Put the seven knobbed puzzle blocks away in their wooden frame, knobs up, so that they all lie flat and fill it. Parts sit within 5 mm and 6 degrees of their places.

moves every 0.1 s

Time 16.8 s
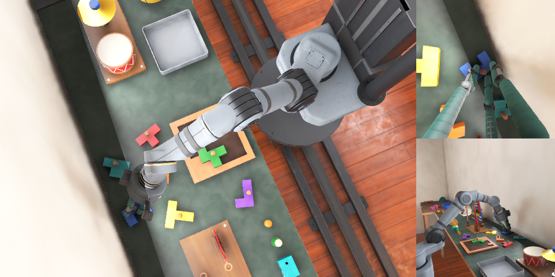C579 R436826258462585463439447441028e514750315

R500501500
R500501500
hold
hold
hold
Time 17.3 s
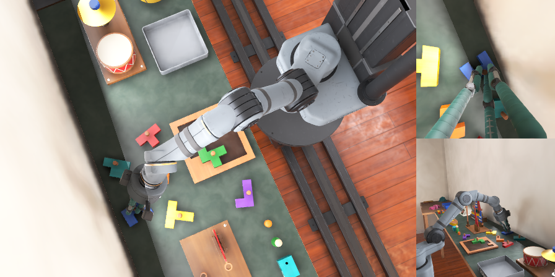C579 R436826258462585463439447441016e514750315

hold
R500491500
R500481500
R502470502
R505467506
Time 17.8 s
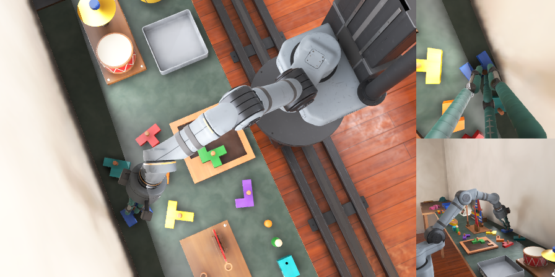C579 R437819258462585463439447440016e515749316

R514475516500502500500
R524486525500503500500
R534494534500503500500
R539499541501503499500
R541501544501504499500
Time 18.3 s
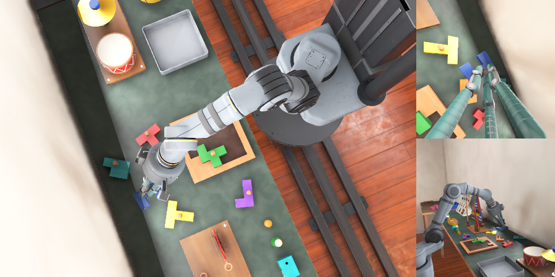C579 R450811272460584464437446444016e532736326

R541501543501504499500e546483520
R541501543501504499500
R541502543502504499500
R541502544502504499500
R540501542501504498500
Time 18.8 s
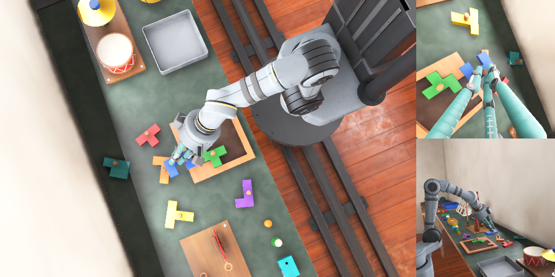C579 R473812296457584468434446449016e558729337

R535502537501504498500
R528505531501503498500e532502504
R517511519e517501496
R508515509501501499500e503499494
R502515503e497498495
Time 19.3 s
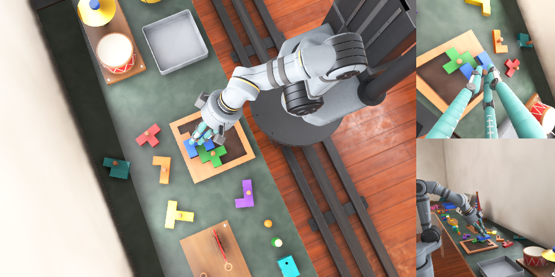C579 R485815309457585470430447451016e571729339

R500511501e496499496
R500506501
hold
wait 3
R500500500
hold
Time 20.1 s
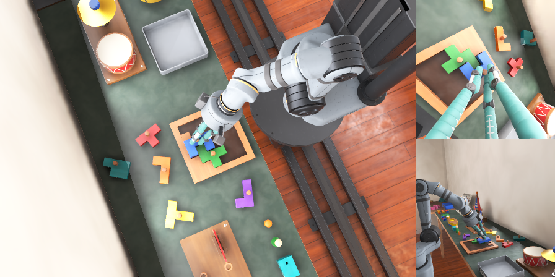C579 R485819309457585470430447451016e570729338

hold
hold
R499501501
R499503501
R500505500
R501504499e499499495
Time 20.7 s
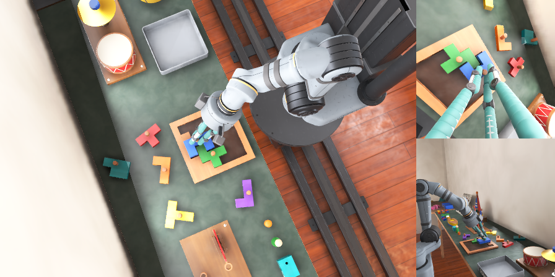C579 R485820309457585470430447451016e569729339

R502502499
R502502499
R500504500
R500506500
R499506500e497500496
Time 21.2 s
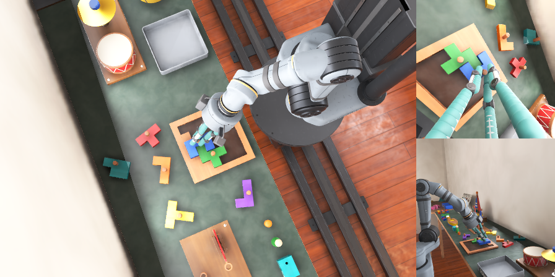C579 R486822309457585470430447451016e569729337

R500505500e498500495
R500503499
R499502500
hold
hold
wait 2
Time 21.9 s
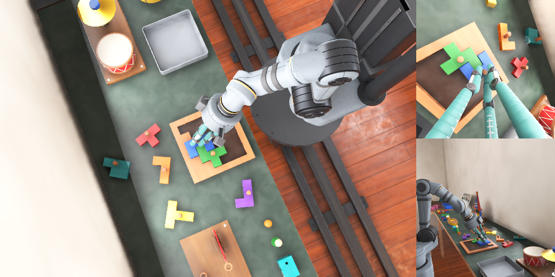C579 R486823309457585470430448451016e567729336

R500500499500500501510
R500500499500500501508
hold
R500500500
hold
hold
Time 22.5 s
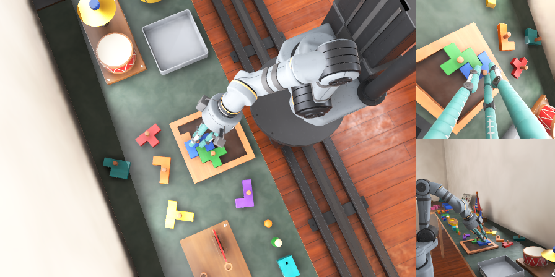C579 R485824309456585470431447451024e568729336

R500491500
R500482499
R499478493500497500500
R496481483500493499508
R491489467500486499500
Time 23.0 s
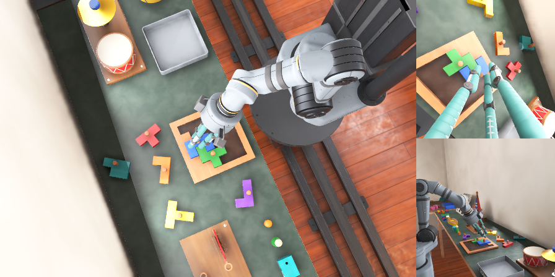C579 R485815305458585468433447448025e570729336

R488496452500479500500
R486499443500475500500
R486500439500474500500
R486500437500474500500
R486500438499474500500
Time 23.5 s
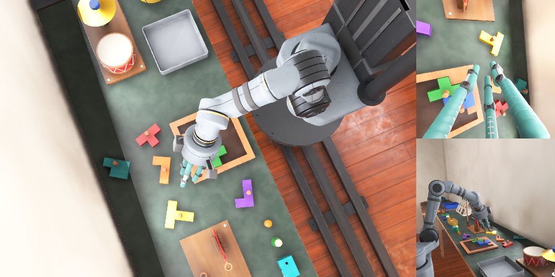C579 R478815276476586456460450423032e548732330

R486499441498474501500
R487500447498477501500
R491503459499483501500
R494506474499489500500
R497507488498495500500
